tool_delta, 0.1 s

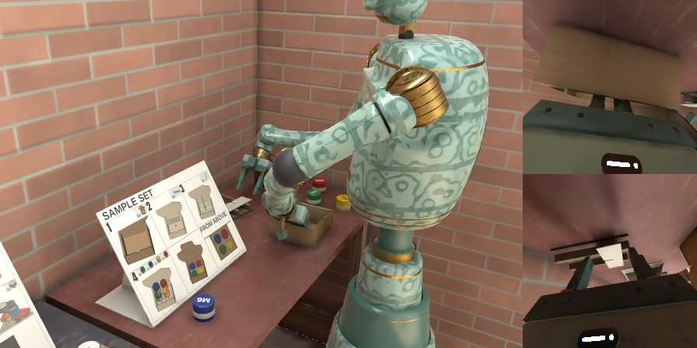R -39 723 1659, -35 81 -47, 80 0 -60, 64. L 129 741 1439, 36 70 62, -87 0 49, 14. Base. Camera 784, 1 37 93, 100 -1 0

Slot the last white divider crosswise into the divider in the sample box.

R504501522500500500500 L498500496 B500500500
